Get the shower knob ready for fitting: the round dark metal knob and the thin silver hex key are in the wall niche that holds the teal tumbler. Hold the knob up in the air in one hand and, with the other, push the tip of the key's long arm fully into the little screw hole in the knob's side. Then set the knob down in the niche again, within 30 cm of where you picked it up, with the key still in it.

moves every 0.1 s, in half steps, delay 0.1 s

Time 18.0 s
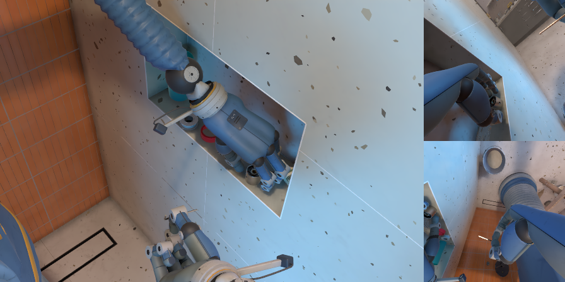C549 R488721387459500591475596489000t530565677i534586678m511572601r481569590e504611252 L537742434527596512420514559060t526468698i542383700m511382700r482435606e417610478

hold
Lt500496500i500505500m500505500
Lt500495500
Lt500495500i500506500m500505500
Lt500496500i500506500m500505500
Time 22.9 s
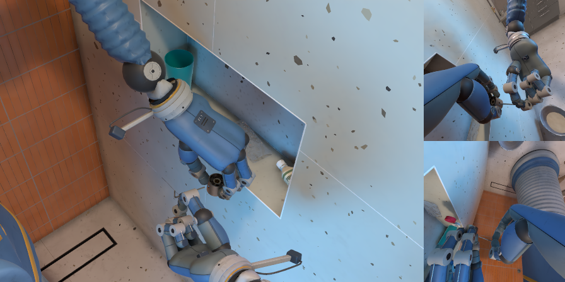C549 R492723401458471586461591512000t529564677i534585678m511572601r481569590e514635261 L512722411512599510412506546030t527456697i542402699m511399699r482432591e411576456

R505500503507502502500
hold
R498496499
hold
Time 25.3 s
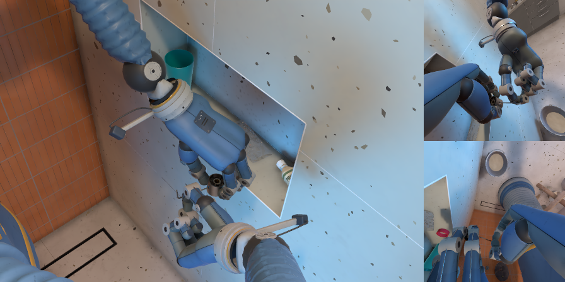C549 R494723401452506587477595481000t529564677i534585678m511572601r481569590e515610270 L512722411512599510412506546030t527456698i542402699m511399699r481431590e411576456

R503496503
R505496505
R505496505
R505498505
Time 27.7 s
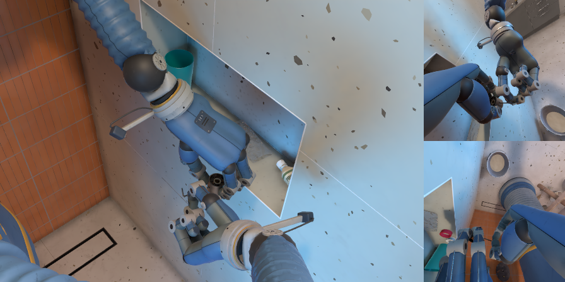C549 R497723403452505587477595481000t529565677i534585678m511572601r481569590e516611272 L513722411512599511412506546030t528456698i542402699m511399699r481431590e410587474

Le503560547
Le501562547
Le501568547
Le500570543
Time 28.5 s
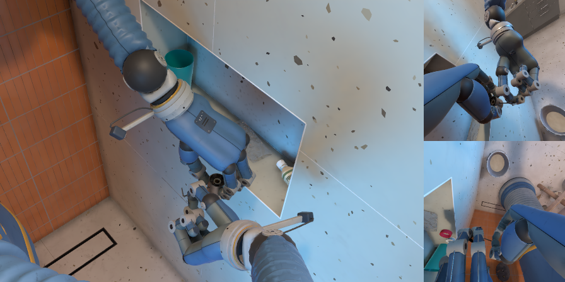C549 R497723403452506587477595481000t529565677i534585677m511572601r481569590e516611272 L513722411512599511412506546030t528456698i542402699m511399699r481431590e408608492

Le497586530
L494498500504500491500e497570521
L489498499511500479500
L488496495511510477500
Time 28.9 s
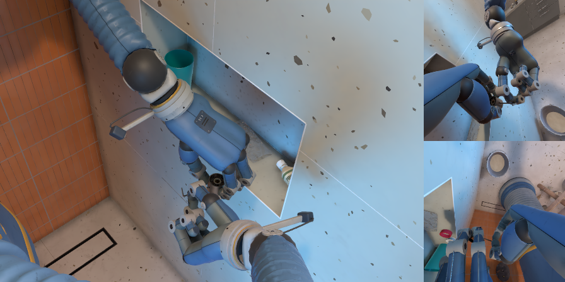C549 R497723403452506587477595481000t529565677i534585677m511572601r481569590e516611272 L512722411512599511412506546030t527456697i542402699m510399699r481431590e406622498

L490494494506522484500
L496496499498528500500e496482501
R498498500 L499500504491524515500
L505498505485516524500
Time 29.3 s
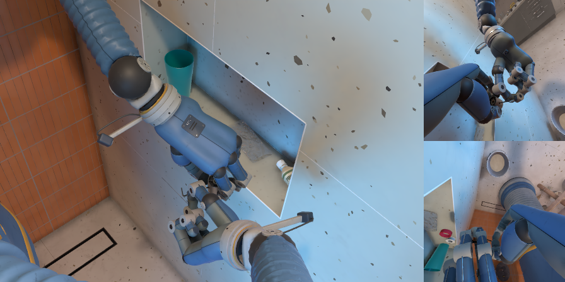C549 R497723403452505587477595481000t529565677i534585677m511572601r481569590e516611272 L512722411524596514418513555030t527456697i542402699m510399699r481431590e404624501

Rt502510495i501493497 L507494504484506529500
Rm500499501 L509492502484494529500
Rr500500501 L505492503488482528500
Rt502512494i501491496 L502494501493472522500
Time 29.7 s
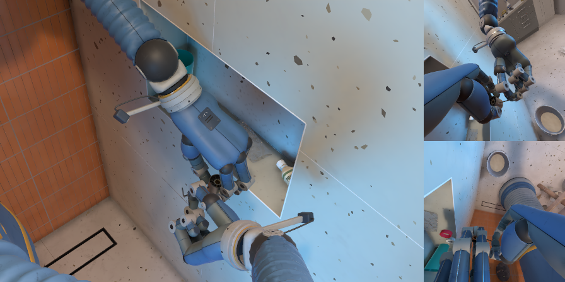C549 R497724403452505587477595481000t529564677i534585677m511572601r481569590e516611272 L513723411508600504420504560030t527456697i542402699m510399699r481431590e406616497

L499496504499466515500
Rm500501499r500500499 L496496501507464502500
L492496500513464493500
L489494497518470481500
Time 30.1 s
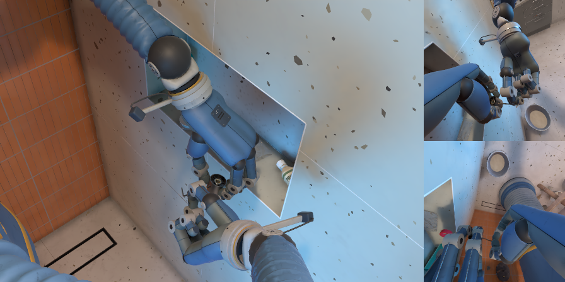C549 R497723403452505587477595481000t529565677i534585677m511572602r481569591e516611272 L513723412496600502410496544030t527456697i542402699m510399699r481431590e409613492

L486494495522480474500
L486494493525494467500
L486494493523506468500
L488496495515518476500
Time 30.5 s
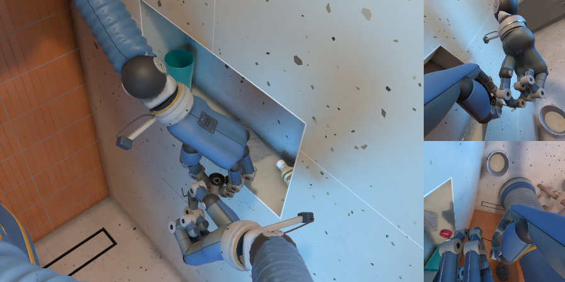C549 R497723403452505587477595481000t529564677i534584677m511572601r481569590e516611272 L512722411509599514405505530030t527456697i542402699m510399699r481431590e410604486

Rt502510495i501493497m500500501 L494500500503524495500
Rr500500501 L497502503493526512500
Rt502509495i501494497m500499502r500499502 L501498504486520520500
Rm500499502 L504492501487514515500
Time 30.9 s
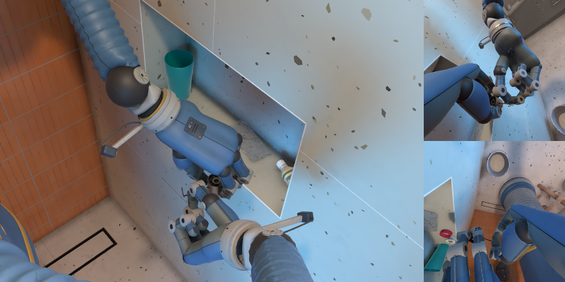C549 R497723403452506587477595481000t529564677i534585677m511572602r481569590e516611272 L512723411518597517410510542030t527456697i542402699m510399699r481431590e409604488

R498496500t502510495i501493497
R498496500 L498492499
Rt502511494i502492496
Rt502512494m500501499r500501499
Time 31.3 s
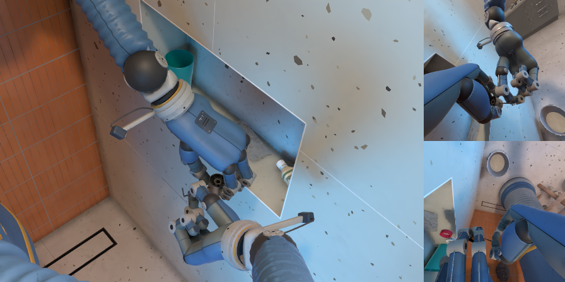C549 R498724403452505587477595481000t529564677i534585677m511571603r481568592e516611272 L513722411512599510412506547030t527456697i542402699m510399699r481431590e409598485

Rm500501498
Rr500501498
hold
hold
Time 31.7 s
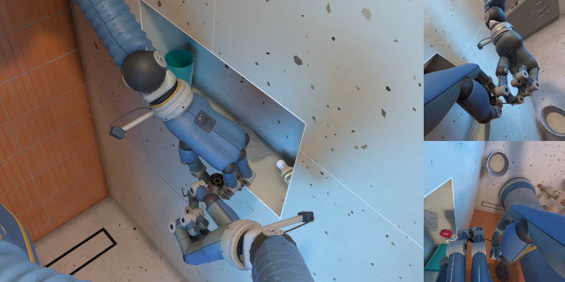C549 R497723403452505587477595481000t529565677i535585677m511572602r481569591e516611273 L513722411512599510412506547030t527455697i542402699m510399699r481431590e408599486

R493496498
R491496496
R488494495
hold
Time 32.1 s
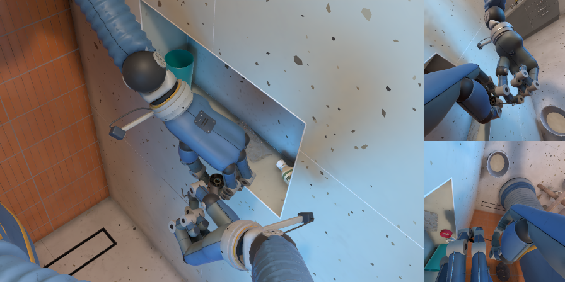C549 R497723403452505587477596481000t529565677i535585677m511572601r481569590e516611272 L512722411512599510412506547030t527456697i542402699m510399699r481431590e408599485

hold
hold
Rt502511495i501492497
hold
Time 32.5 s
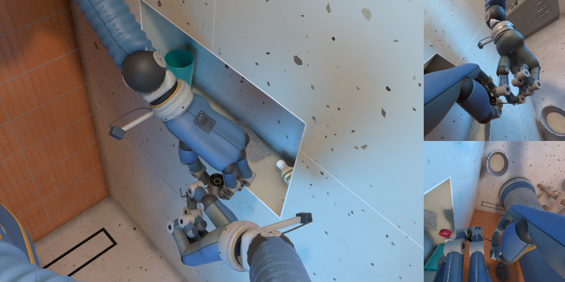C549 R496723402452505587477595481000t529565677i535584677m511572601r481569590e515610272 L512722411512599510412506547030t527456697i542402699m510399699r481431590e408599486

Rt502511494
R500498500t502512494i501491496
R502498501
R505498503
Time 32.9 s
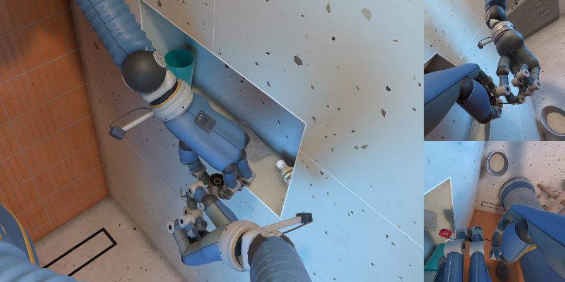C549 R497723402452505587477595481000t529565677i534584678m511572601r481569590e515610272 L512722411512599510412506547030t527456697i542402699m510399699r481431590e408599485

L494498500503500497500e507518502
L489498499509500485500e501542522
L487496497511504479500e498554533
L489496497507514480500e495544530
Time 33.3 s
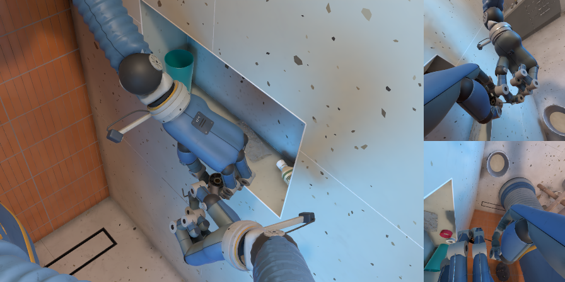C549 R498724403452505587477595481000t529565677i534584678m511572601r481569590e516611273 L512722411517598514412509547030t527456697i542402699m510399699r481431590e408601487

L493498498502524491500e496516516
R498496500 L496502499496526507500
L498502500490520519500e514430441
Rt502508496i501495498r500500501 L503496503489512521500e520418421
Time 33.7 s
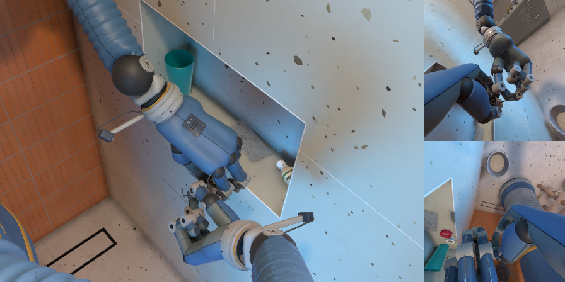C549 R497723403452506587477595481000t528565677i534584678m511572601r481569590e516611272 L512723411522597512419511558030t527455697i542402699m510399699r481431590e406605492

Rm500499502r500499502 L502492501490504519500e519438427
Rm500499503r500499503 L503490503493498514500e516466449
Rt502512494i501491496m500500501r500499501 L503492503495494512500e514504480
Rr500500499 L501494504495494514500e514532505
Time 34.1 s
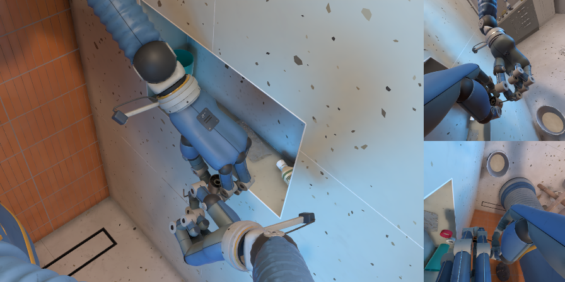C549 R498723403452505588477596481000t529564677i534585678m511571604r481568592e516611272 L513722411511599505421506560029t527456697i542402699m510399699r481431590e408593481

Rm500501498r500501498 L500498502494488518500
L500500502495478520500
L498498500498468515500e518504473
Rm500500499 L498496499502466508500
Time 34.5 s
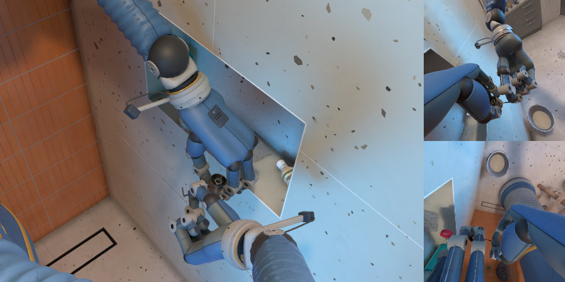C549 R498723403452506587477595481000t528564677i534584678m511572602r481569591e516611273 L513723411499600502415498553029t527456697i542402699m510399699r481431590e410596482

L495494497506472499500
L493494498507480494500
L493494498508486492500e512444406
L495496497510488489500
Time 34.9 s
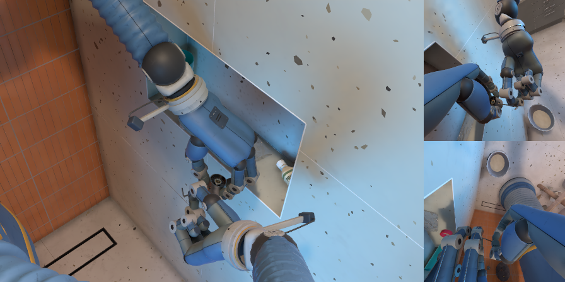C549 R498723403452505587477595481000t528564677i534584678m511572601r481569590e516611272 L513722411498600504407497538029t527456697i542402699m510399699r481431590e412586469

L491498498510488491500e510452376
L481506497511492493500e508490457
L481502499512494489500e505540561
L482500500512494483500e506564598
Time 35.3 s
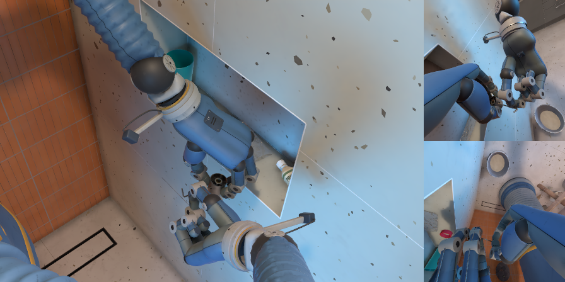C549 R498723402452505587477595481000t528564677i534584678m511572601r481569590e516611273 L513722411503599510405500532029t527455697i542402699m510399699r481431590e412577453

Rt502507496i501496498m500500501r500500501 L488494503513498478500e505564579
R496496501m500499503r500499502 L487496497515508476500e505552552
Rt503512494i502491496m500499504r500499503 L490498492512518481500
Rm500500501r500499501 L493502496503524495500
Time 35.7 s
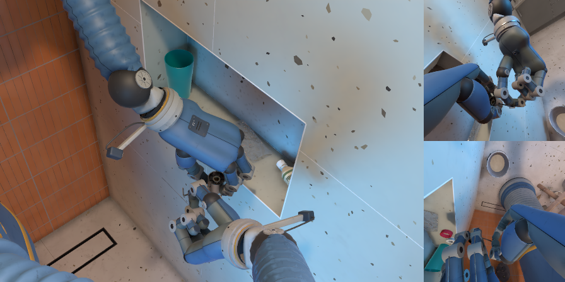C549 R498723403452506587477595481000t528564677i534585678m511572603r481568592e516610273 L512721412517597518406511532029t527455697i542402699m510399699r481431590e411587471

Rm500500499r500500499 L499502502493526512500
Rm500501497r500501498 L501502506488520519500
Rr500501498 L503494503488514517500
R499496502
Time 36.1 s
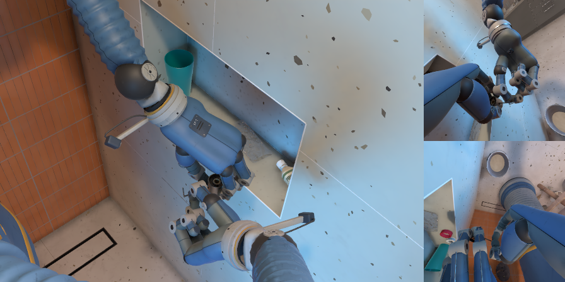C549 R498723403452505587477595481000t529564677i535584678m511572602r481568591e516611272 L512723411515598513411507545029t527455697i542402699m510399699r481431590e410586472

R498496500 L498490500497502503500
R498496500 Lt502475493m501510497
hold
L494498501
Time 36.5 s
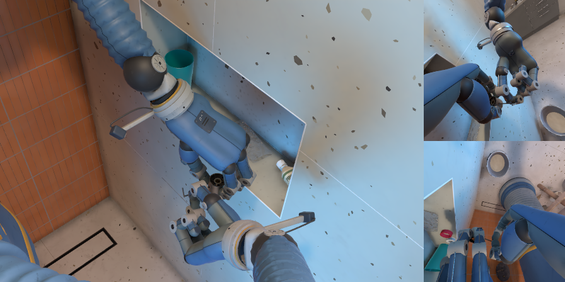C549 R498723403452505587477595481000t529564677i535584678m511572602r481569591e516611273 L513722411512599510412506547029t527455697i542402699m511398699r481431590e410582467

hold
Rr500500499
R496496499
R493496498
R491496496
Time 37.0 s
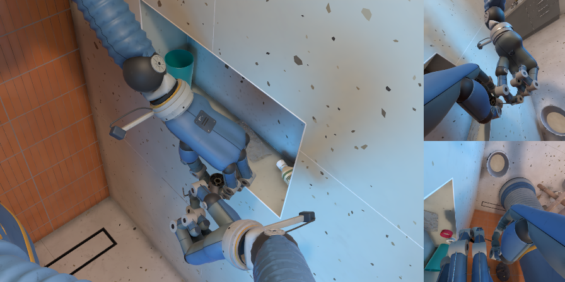C549 R498723403452505587477595481000t529564677i535584678m511572602r481569590e516611273 L513722411512599510412506546029t527455697i542402699m512398700r481431590e410583468

R491496496
hold
hold
hold
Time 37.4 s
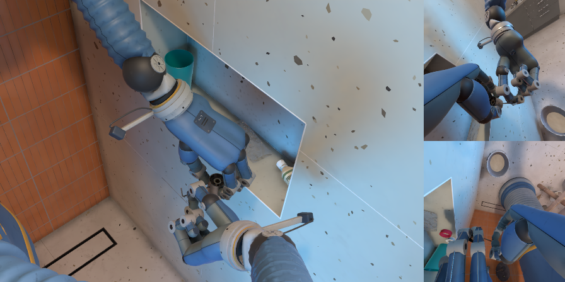C549 R497723403452505587477596481000t529564677i535584678m511572602r481569590e516610272 L512722411512599510412506546029t527455697i542402699m512398700r481431590e410583468

R494498501502504500500
R492498502506510499500
R488500503508516498500
R490498502508516498500
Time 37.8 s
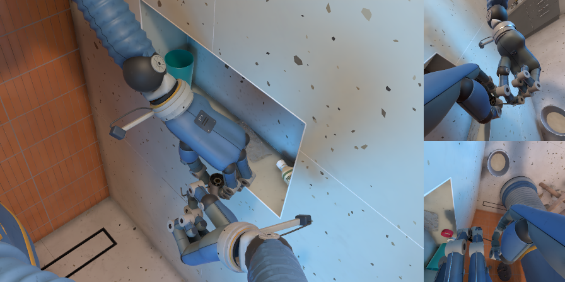C549 R497723403455504589477596484000t529564677i535584678m511572602r481569590e515612271 L513722411512599510412506546029t527455697i542402699m512398700r481431590e410583468

hold
R496496501502506500500
hold
hold
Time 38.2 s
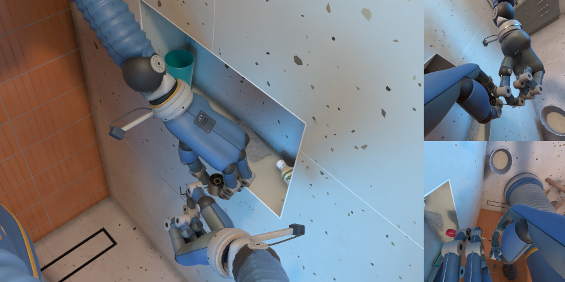C549 R497723404461501592476596489000t529564677i535584678m511572602r481569590e514615266 L512722411512599510412506546029t527455697i542402699m512398700r481431590e410583468

hold
hold
R498498500
R500498502
hold
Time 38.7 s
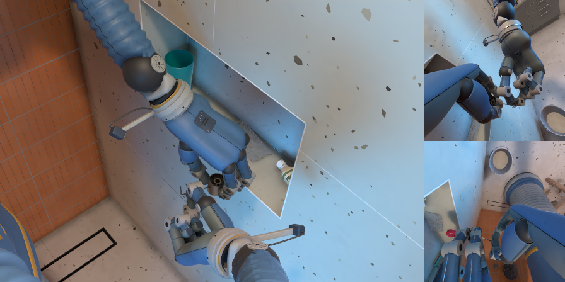C549 R497724404461501592476596489000t529564677i535584678m511572602r481569590e514615266 L512722411512599510412506546029t527455697i542402699m512398700r481431590e410583468

R500496502
R500496502
hold
hold
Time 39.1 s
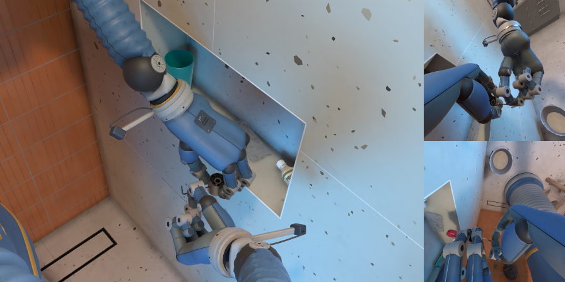C549 R497724404461501592476596488000t529564677i535584678m511572602r481569590e514615266 L513722411512599511412506546029t527455697i542402699m512398700r481431590e410583468

R500496500 Lt504475493
hold
hold
R496502501504500491500
R496506499508500482500
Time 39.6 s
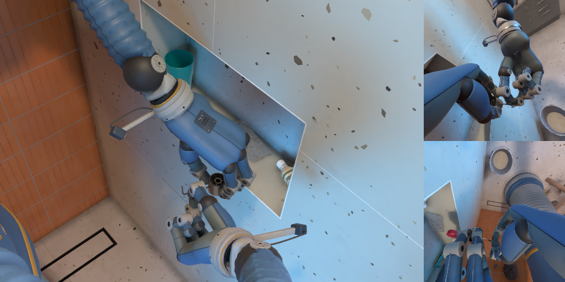C549 R498724404461501592476596488000t528564677i535584678m511572602r481569590e514615266 L513722411512599511412506546029t527455697i542402699m512398700r481431590e410583468

R496510499511500477500
R498506499509500479500 L493496498500498500500
L494498500500490502500
R498496500500500500500 L494498500502480501500e514500472
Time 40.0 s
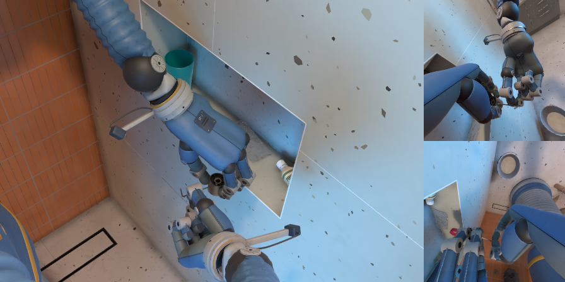C549 R497726404461501592488599494000t528564677i535584678m511572602r481569590e513619263 L513722411512599511411506546029t527455697i542402699m512398700r481431590e410583468

R498490500495500512500e507496513 L496498499502476501500m499512495
R498486500490500519500e510488522 L496496499502478501500
R498480500487500524500e512480530 L496496501502486501500
R496480501486500528500e513478536
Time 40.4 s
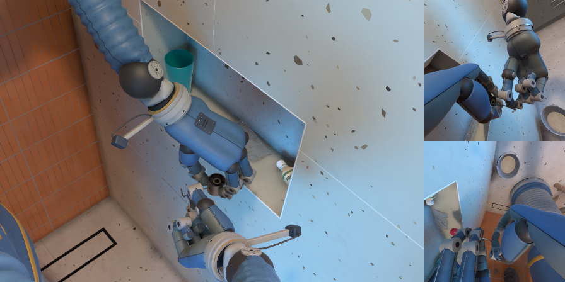C549 R498725404461501592484598492000t529564677i535584678m511572602r481569590e513618264 L512722411510599513406505535029t527455697i542402699m511399699r481431590e411582465

R496478501486500528500e514480538 L496496501500504498500
R496482501488500526500e515486535 L494498501500514498500
R497484503491500521500t502507496i500497499m500499502r500500502e513492528 L494498501498522499500
R497488503493500514500m500499504r500499504e512502522 L496496501498528499500
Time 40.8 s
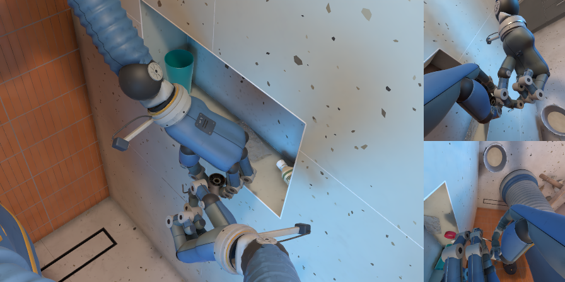C549 R498722404461502592467593484000t529564678i535584678m511572602r481569590e515613269 L512722411510599513406505535029t527455697i542402699m511398699r481431590e411582465

R498494499499500504500m500499504r500498505e505504511 L496498499495532497500
R497498497503498495500t502508496i500494498m500499503e502510500 L495496497497532497500
R495504497507500486500t502509496i501493497m500500501r500500501 L494498500497528497500
R494506500511500479500i501494497 L494496500498524499500
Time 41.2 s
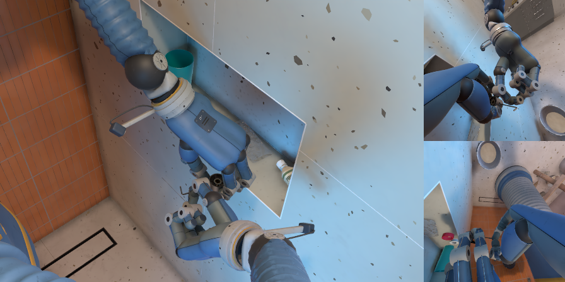C549 R498722404461503592463591481000t529565677i534585678m511571606r481567595e516612271 L513722411513599509415506552029t528455697i542402699m511399699r481431590e410583468

R493512498514500472500t502508496
R495514497515500469500t502507497i501495498
R498514499513500470500t502508496 L496498499500492500500
R496512499512500472500t502507496i500495498m500501497r500501497 L496498501502484500500
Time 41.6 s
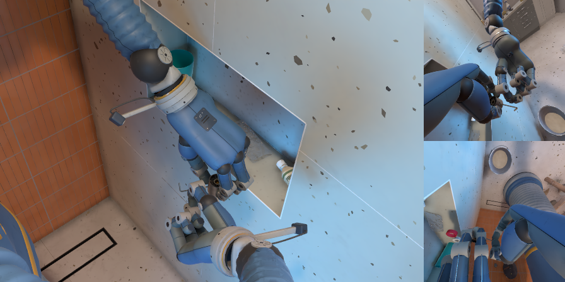C549 R497724404460501592475596488000t529565677i534584678m511571606r481567594e514616266 L512722411515599507421508561029t528455697i542402699m511399699r481431590e410582468

R496508499509500477500t501503498i499499500m500500495r500501496 L496498501502474501500
R496504499505502486500t501501498i500501500m500499500r500499500 L497496503502470501500
R498494499497502503500m500499506r500498505 L496496501502478501500e511504479
R498486499488502519500m500499508r500498507 L496496499502488500500
